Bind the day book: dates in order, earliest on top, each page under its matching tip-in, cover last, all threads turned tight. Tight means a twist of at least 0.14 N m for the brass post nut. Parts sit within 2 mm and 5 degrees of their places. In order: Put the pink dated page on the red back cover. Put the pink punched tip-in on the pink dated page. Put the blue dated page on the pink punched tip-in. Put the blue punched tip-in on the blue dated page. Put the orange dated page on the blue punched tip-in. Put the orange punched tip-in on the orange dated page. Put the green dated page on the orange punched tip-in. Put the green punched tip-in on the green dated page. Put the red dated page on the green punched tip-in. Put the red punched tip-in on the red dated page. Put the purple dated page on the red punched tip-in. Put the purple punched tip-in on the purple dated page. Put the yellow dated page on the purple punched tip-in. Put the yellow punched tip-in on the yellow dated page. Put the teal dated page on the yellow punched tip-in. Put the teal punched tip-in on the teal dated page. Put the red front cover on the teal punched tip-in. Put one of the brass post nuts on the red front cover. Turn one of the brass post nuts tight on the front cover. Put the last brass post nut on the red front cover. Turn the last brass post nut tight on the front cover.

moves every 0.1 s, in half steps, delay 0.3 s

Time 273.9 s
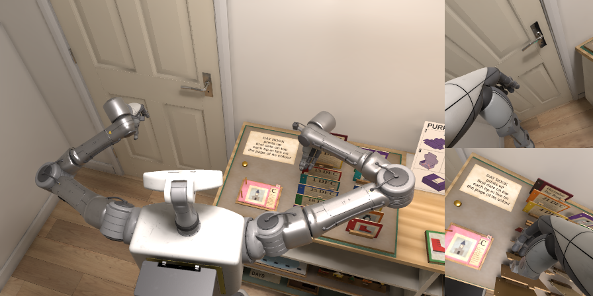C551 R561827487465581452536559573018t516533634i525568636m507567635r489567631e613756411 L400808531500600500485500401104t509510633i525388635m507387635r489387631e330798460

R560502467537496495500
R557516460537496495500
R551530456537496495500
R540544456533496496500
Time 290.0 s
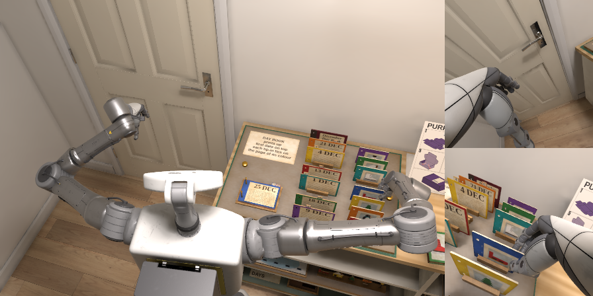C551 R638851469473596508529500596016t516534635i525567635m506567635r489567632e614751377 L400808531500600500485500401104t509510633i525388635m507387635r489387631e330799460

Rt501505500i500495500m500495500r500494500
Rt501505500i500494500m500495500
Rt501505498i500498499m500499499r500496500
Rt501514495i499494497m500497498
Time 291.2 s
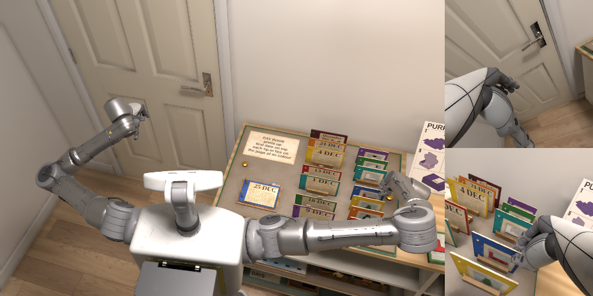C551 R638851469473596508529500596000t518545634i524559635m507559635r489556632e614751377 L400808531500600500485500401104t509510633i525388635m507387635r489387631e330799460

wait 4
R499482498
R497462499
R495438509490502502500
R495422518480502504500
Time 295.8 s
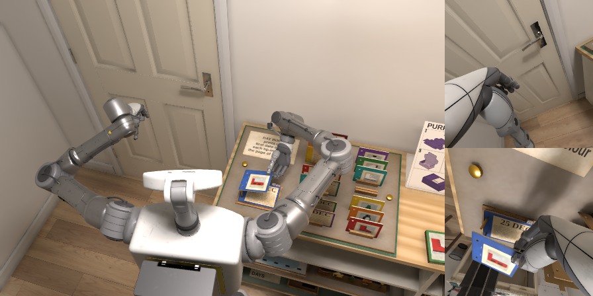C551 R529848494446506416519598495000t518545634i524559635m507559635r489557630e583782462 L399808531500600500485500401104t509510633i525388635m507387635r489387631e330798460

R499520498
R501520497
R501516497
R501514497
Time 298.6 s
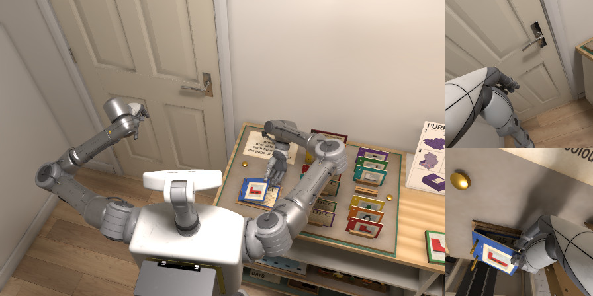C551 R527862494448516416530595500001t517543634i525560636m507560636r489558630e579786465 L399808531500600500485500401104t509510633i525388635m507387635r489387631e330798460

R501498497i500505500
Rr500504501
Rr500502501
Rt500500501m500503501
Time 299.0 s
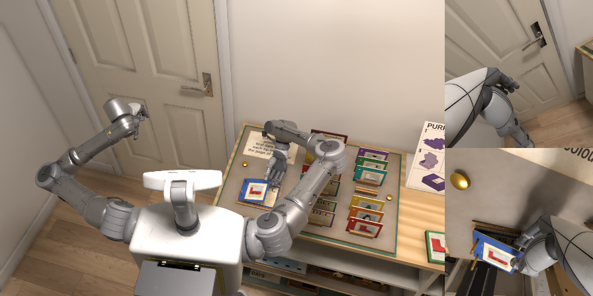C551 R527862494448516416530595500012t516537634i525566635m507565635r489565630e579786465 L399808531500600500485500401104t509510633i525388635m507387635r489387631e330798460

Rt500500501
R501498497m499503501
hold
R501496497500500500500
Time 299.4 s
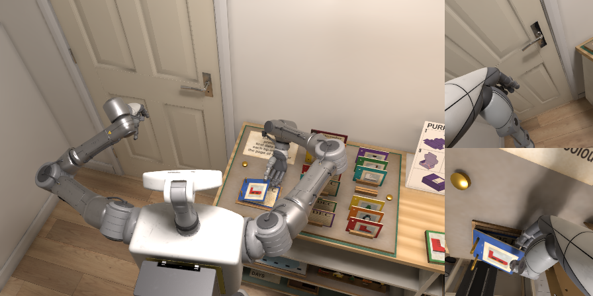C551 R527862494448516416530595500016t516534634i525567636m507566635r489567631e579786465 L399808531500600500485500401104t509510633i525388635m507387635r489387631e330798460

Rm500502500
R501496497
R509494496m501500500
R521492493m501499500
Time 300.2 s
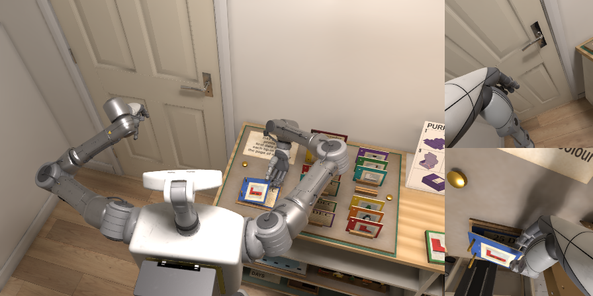C551 R530860494448516416530595500017t516534635i525567636m507568636r489567631e581785464 L399808531500600500485500401104t509510633i525388635m507387635r489387631e330798460

R519398524533494495500e528424475
R517396523539494494500e531424467
R524410525539494494500e527436467
R536424528537494495500e523448468
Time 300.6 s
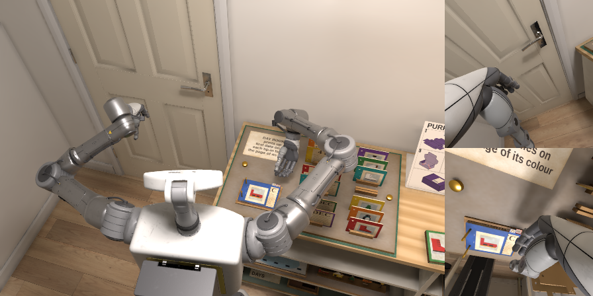C551 R539847499450526418532594511017t516534635i525567636m507568636r489568631e585777460 L400808531500600500485500401104t509510633i525388635m507387635r489387631e330799460

R548444531535494496500e521462469
R558460534537494495500
R567476534537494495500
R577486536537494495500
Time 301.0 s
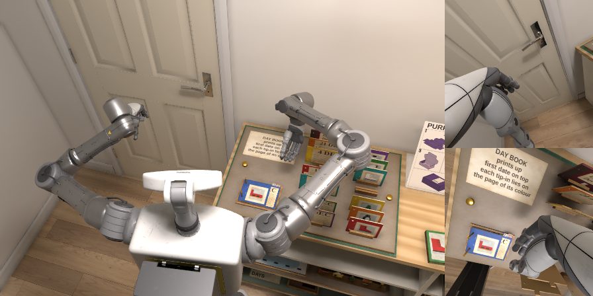C551 R545831505455550426535586537017t516534635i525567636m507568636r489568631e592762453 L399808531500600500485500401104t509510633i525388635m507387635r489387631e330798460

R581494537537494495500
R583498536539494494500
R583498536539494494500
R583498536539496494500
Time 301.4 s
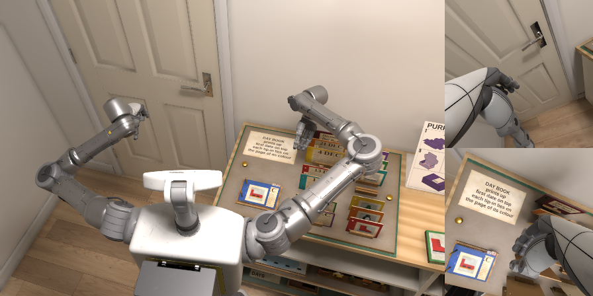C551 R560827514460570440535572560017t516534635i525567636m507568636r489568631e598758444 L400808531500600500485500401104t509510633i525388635m507387635r489387631e330798460

R583498536539496494500
R583498536540494496500e520508470
R581500537539494494500
R581502535539496494500
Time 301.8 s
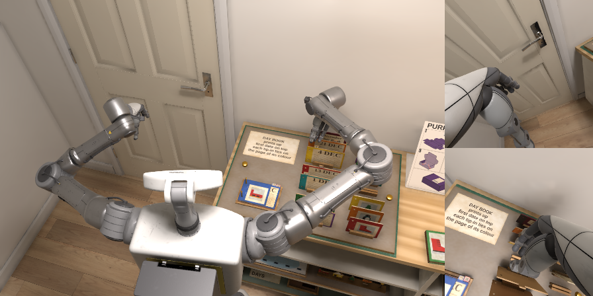C551 R577827523465585460535551578017t516534635i525567636m507568636r489568631e604759436 L400808531500600500485500401104t509510633i525388635m507387635r489387631e330798460

R578512525539496494500
R572526510540496496500
R561544495537496495500
R548558481533496495500
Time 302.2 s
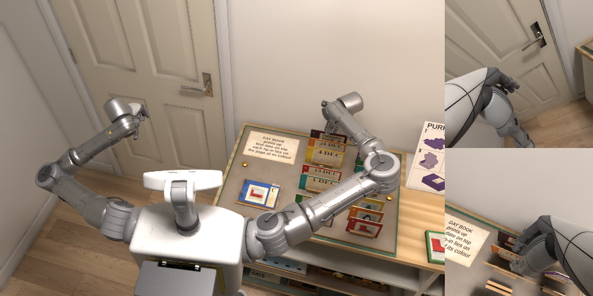C551 R594827532470594483533527591017t516534635i525567636m507568636r489568631e608761429 L400808531500600500485500401104t509510633i525388635m507387635r489387631e330798460

R531568480523496497500
R511572486513498499500
R500564496e498526512
R497550499
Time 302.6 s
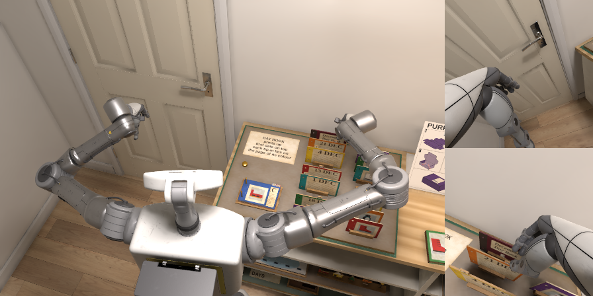C551 R607837532474596505530503595017t516534635i525567636m507568636r489568631e613766419 L400808531500600500485500401104t509510633i525388635m507387635r489387631e330798460

R497530499
hold
R500500496
hold
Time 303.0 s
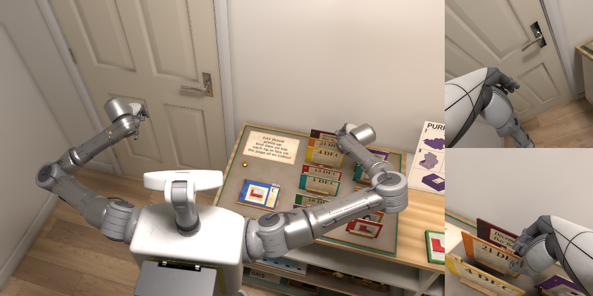C551 R607848531474596508529500596017t516534635i525567636m507568636r489568631e613771418 L400808531500600500485500401104t509510633i525388635m507387635r489387631e330799460

hold
R497498499t501504500i500496500m500496500r500497500
Rt501506500i500494500m500494500r500495500
Ri500494500r500495500
Rt501505500i500494500m500494500r500495500
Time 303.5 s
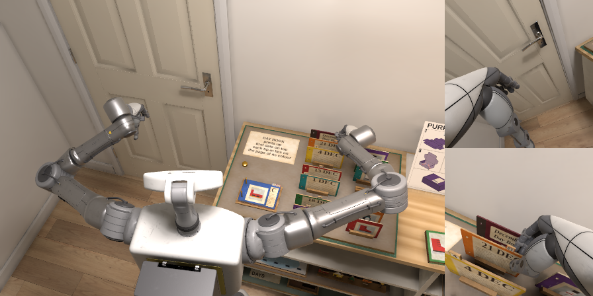C551 R607850531474596508529500596017t516534635i525567636m507568636r489568631e613772418 L400808531500600500485500401104t509510633i525388635m507387635r489387631e330798460

Rt501505500i500494500m500494500r500495500
Rt501505500i500494500m500494500r500495500
Rt500504499i500497499m499499499r500494500
Rt501513495i498493497m499497498r500494500
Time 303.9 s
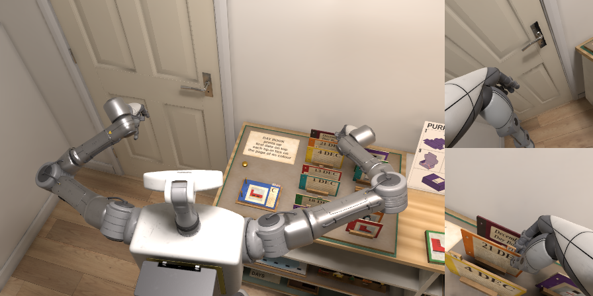C551 R607850531474596508529500596004t517540635i525561636m507561636r489562631e613772418 L400808531500600500485500401104t509510633i525388635m507387635r489387631e330799460

Rt502521491i498490495m499495497r500497499
Rt503524489i497488494m500495497r500495498
Rt502524490i498487494m500494497
Rr501505500
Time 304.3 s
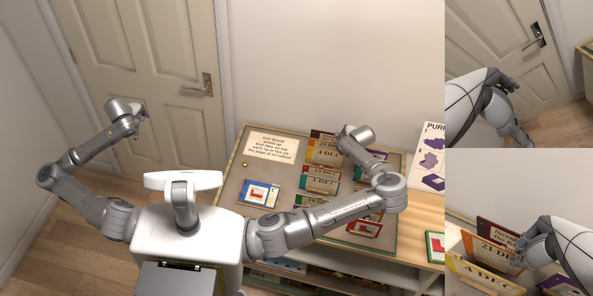C551 R607850531474596508529500596000t517542635i525557636m506558635r488557632e613772418 L400808531500600500485500401104t509510633i525388635m507387635r489387631e330799460

Ri498490496
Rr502505500
Ri496489496m499493497r500501499
Rt504521491r499498499
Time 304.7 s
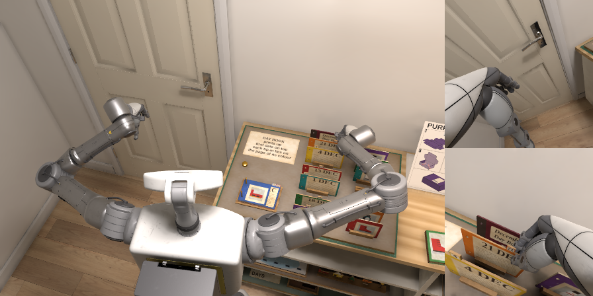C551 R607850531474596508529500596000t517543634i526557635m507557635r488557632e613772418 L400808531500600500485500401104t509510633i525388635m507387635r489387631e330798460

hold
hold
hold
hold
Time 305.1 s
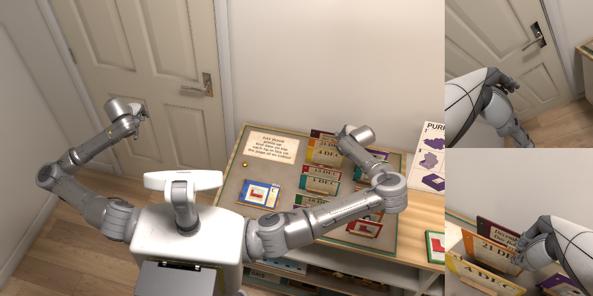C551 R607850531474596508529500596000t517544634i524558636m506558635r489561631e613772418 L400808531500600500485500401104t509510633i525388635m507387635r489387631e330798460

hold
R499482498
R497464499498500501500
R496436506492502501500
R491414515482502503500
R486398528472502506500
R482396534464502507500
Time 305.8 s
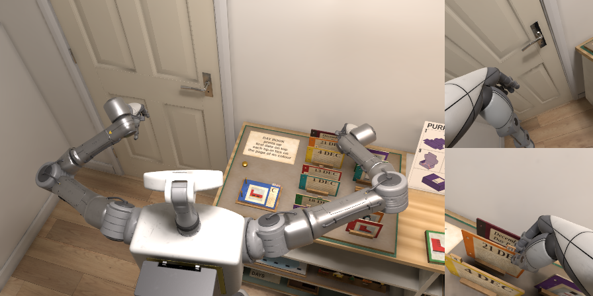C551 R607848531474596508529500596000t517544634i524558636m506558635r489560631e613770418 L400808531500600500485500401104t509510633i525388635m507387635r489387631e330798460

R478402534462504508500
R470410526462504508500
R459434505460502509500e443470584
R443460483460502509500
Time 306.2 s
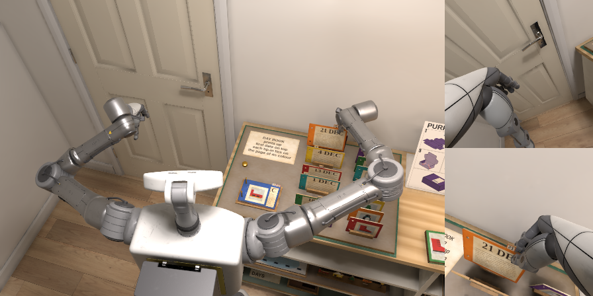C551 R605828536470595492531518593000t518544634i524558636m506558635r489560631e609764427 L400808531500600500485500401104t509510633i525388635m507387635r489387631e330798460

R427488462459504507500
R419508450461504506500
R414516443461502506500
R414518442460502509500
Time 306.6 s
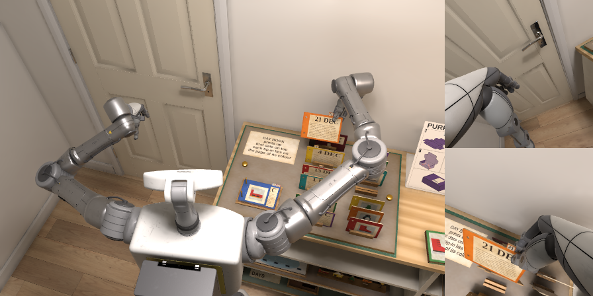C551 R597814537464587467531545584000t518544634i524558636m506558635r489560631e600758442 L400808531500600500485500401104t509510633i525388635m507387635r489387631e330798460

R414518442460504509500
R414520442460504509500e480504528
R415520441460504509500
R414520442460504509500
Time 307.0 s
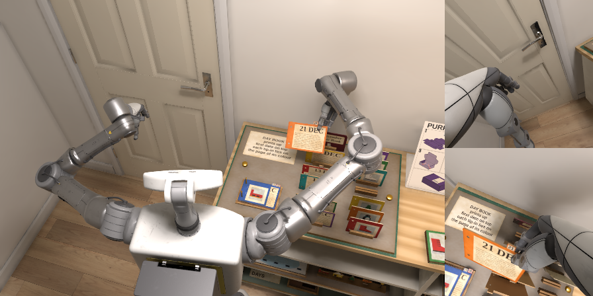C551 R580816525459573446530567568000t518544634i524558636m506558635r489560631e597757445 L400808531500600500485500401104t509510633i525388635m507387635r489387631e330798460

R414520442460504509500
R415522441460504509500
R421532443460504509500
R426546445460504509500
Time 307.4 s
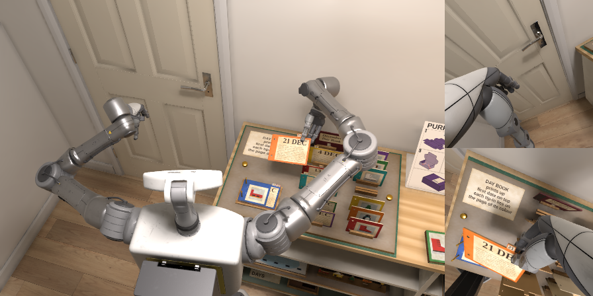C551 R562819513453554430528584546000t518544634i524558636m506558635r489560631e595757448 L400808531500600500485500401104t509510633i525388635m507387635r489387631e330798460

R435566452460504509500e471548539
R447582458462504508500
R461588465468502507500
R473584473475502507500
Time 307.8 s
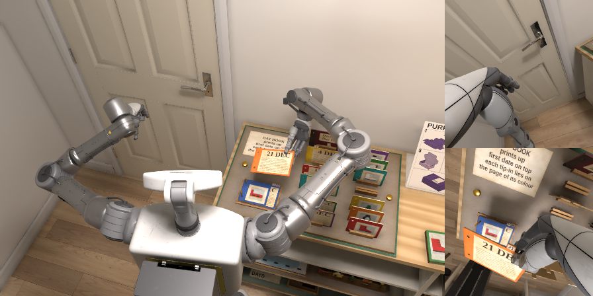C551 R545825501449530419524595520000t518544634i524558636m506558635r489560631e592763453 L399808531500600500485500401104t509510633i525388635m507387635r489387631e330798460

R485564485486502504500
R494544492
R500520496
hold
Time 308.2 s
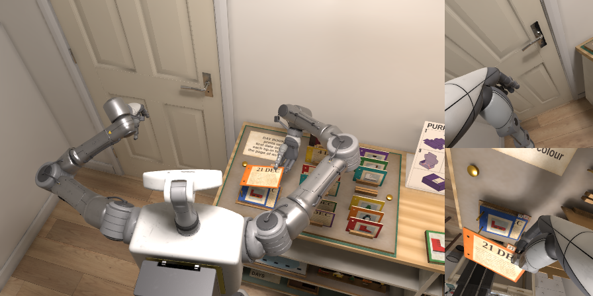C551 R536841494446507416519598496000t518544634i524558636m506558635r489560631e586775460 L399808531500600500485500401104t509510633i525388635m507387635r489387631e330798460

hold
hold
R497502499506500499500
R494506501513498501500
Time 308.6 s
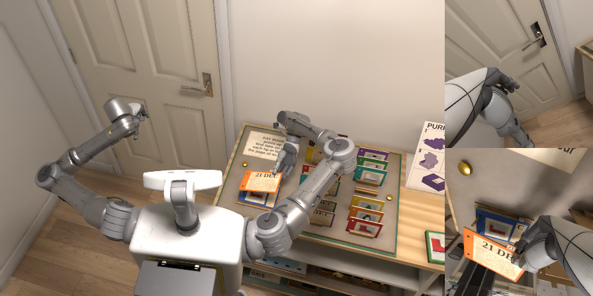C551 R535847493446505416518598494000t518544634i524558636m506558635r489560631e585780460 L400808531500600500485500401104t509510633i525388635m507387635r489387631e330798460

R491508500518498501500
R493510499515498500500
R497516497511500500500
R499520498504500500500
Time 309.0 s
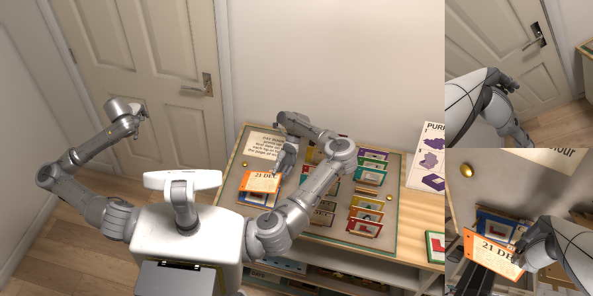C551 R535848493446509416518598499000t518544634i524558636m506558635r489560631e586779460 L399808531500600500485500401104t509510633i525388635m507387635r489387631e330798460

R501520497e491512508
R501518497e489508509
R501512497
R501510497
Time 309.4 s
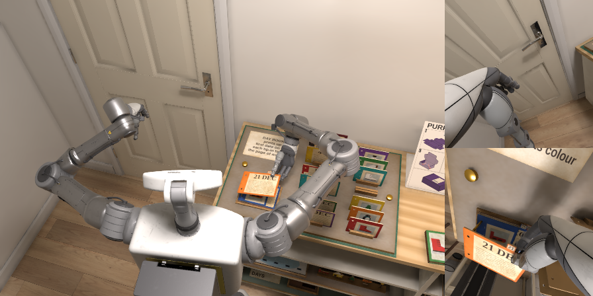C551 R534852493447515417518598507000t518544634i524558636m506558635r489560631e587780459 L399808531500600500485500401104t509510633i525388635m507387635r489387631e330798460

R501510497
R499510498
R499506498
hold
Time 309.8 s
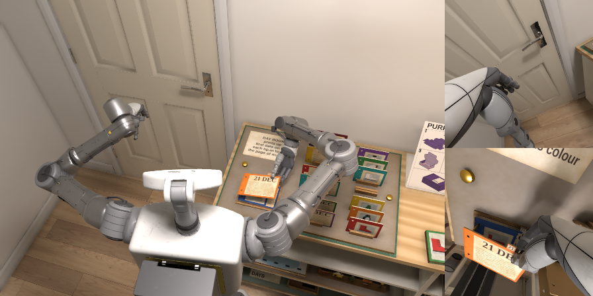C551 R534855493447515417518598507000t518544634i524558636m506558635r489560631e586781459 L399808531500600500485500401104t509510633i525388635m507387635r489387631e330798460

hold
R501510497498500496500
R499522498497500493500
R497528499498500490500
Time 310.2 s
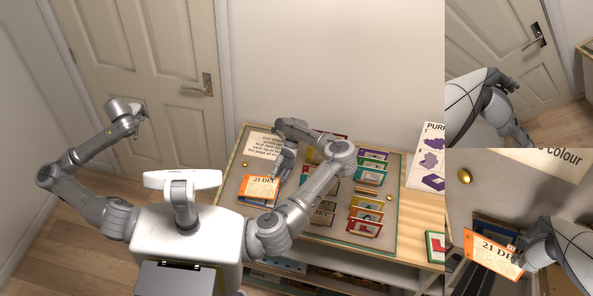C551 R534856494447515417518598506000t518544634i524558636m506558635r489560631e586782460 L399808531500600500485500401104t509510633i525388635m507387635r489387631e330798460

R497524499499500492500
R498516496
R500506496499500498500
hold
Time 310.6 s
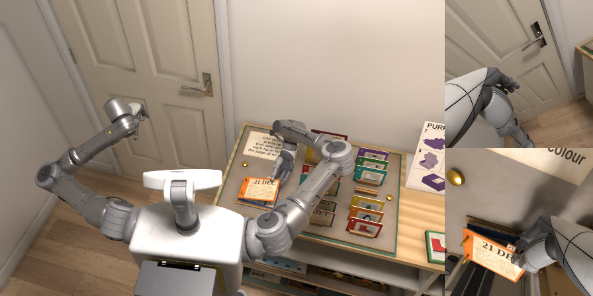C551 R534860494448516416522597505000t518544634i524558636m506558635r489560631e584784461 L399808531500600500485500401104t509510633i525388635m507387635r489387631e330798460

hold
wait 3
R504498498
hold
hold
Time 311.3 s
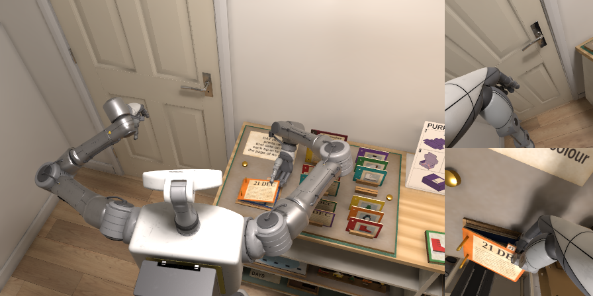C551 R533863494448517416525597504000t518544634i524558636m506558635r489560631e583785462 L399808531500600500485500401104t509510633i525388635m507387635r489387631e330798460

hold
Rt502511496i499494498m500496498
Rt500499500i500499500m500499500
Ri500501500m500501500r500501500
hold
Rt500500499i500501500m500501500r500502500
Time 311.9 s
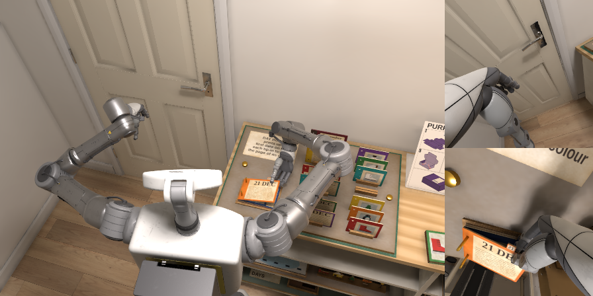C551 R534863494448517416525597504000t517544634i524558636m506558635r489560631e583785462 L399808531500600500485500401104t509510633i525388635m507387635r489387631e330798460

Ri500501500m500501500r500502500
Rt499496500i499505500m500505500r500505500
Rt499492500i500508499m500508499r500508500
Rr500506500
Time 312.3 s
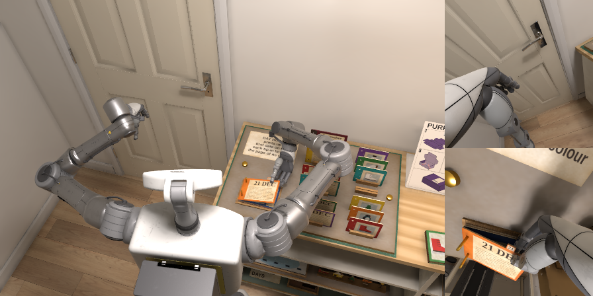C551 R534863494448517416525597504002t517542634i524560636m506559636r489561631e583785462 L399808531500600500485500401104t509510633i525388635m507387635r489387631e330798460

Rt499496500i501503499r500502500
hold
hold
Rm500499500
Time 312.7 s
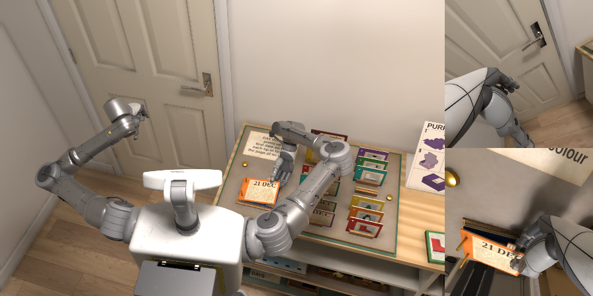C551 R534863494448517416525597504015t516536634i524567636m506567635r489568631e583785462 L399808531500600500485500401104t509510633i525388635m507387635r489387631e330798460

hold
hold
R501496497
R501494497
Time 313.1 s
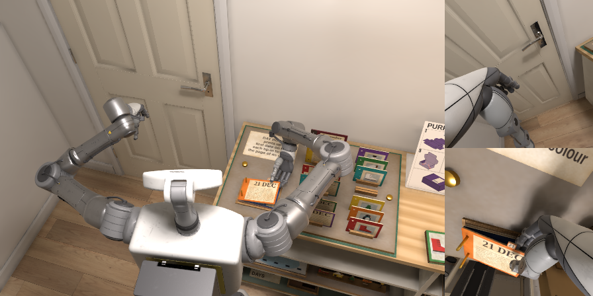C551 R534863494448517416524597504017t516534634i525567635m506568635r489568631e583785462 L399808531500600500485500401104t509510633i525388635m507387635r489387631e330798460

R499494498
R502494506
R506494519
R513490536502500499500
R518482551
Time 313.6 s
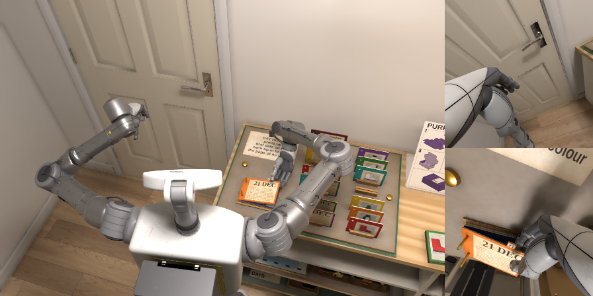C551 R534862494448517416524597504017t516534634i525567635m506567635r489568631e583784462 L399808531500600500485500401104t509510633i525388635m507387635r489387631e330798460

R514456542510498498500
R506418513524496496500e526430484 Le502502504
R505388487534496494500
R508380473536496493500
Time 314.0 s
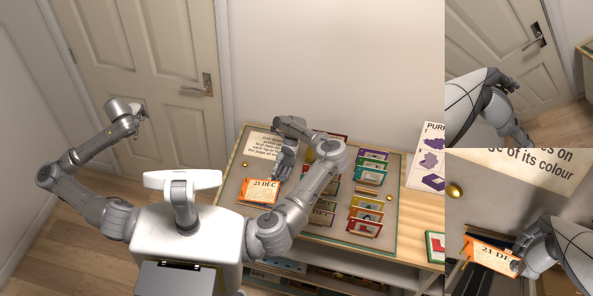C551 R536860501448518416525597505017t516534634i525567635m506567635r489568631e579785465 L399808531500600500485500401104t509510633i525388635m507387635r489387631e330798460

R521390469539496494500
R541412465539496494500
R566436456537496495500
R584460446533496495500e562458392
